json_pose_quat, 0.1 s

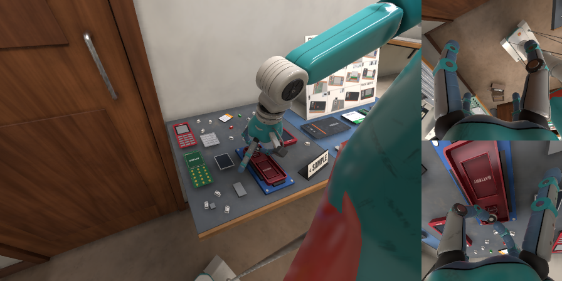R 257 -376 837, 6 -11 -99, 99 10 5, 14, tips 0 -14 111, 93 0 111, 0 13 111, -92 0 112. L 452 199 1199, 0 0 -100, 0 -100 0, 126, tips 0 73 123, 73 0 123, 0 -73 123, -73 0 123. Base. Head -45 43. Camera 135 -59 1163, 52 -52 -68, -71 -71 0
{"right": {"position": [0.257, -0.376, 0.837], "rotation": [0.059, 0.670, 0.740, -0.021], "gripper": 0.014, "thumb": [0.000, -0.014, 0.111], "index": [0.093, 0.000, 0.111], "middle": [0.000, 0.013, 0.111], "ring": [-0.092, 0.000, 0.112]}, "left": {"position": [0.452, 0.199, 1.199], "rotation": [0.001, 1.000, 0.000, -0.001], "gripper": 0.126, "thumb": [0.000, 0.073, 0.123], "index": [0.073, 0.000, 0.123], "middle": [0.000, -0.073, 0.123], "ring": [-0.073, 0.000, 0.123]}, "base": [0.000, 0.000, 0.000], "head": [-0.784, 0.751]}

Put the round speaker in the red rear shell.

{"right": {"position": [0.258, -0.376, 0.835], "gripper": 0.012, "middle": [0.000, 0.012, 0.110], "ring": [-0.091, 0.000, 0.113]}, "left": {"position": [0.452, 0.200, 1.199]}}
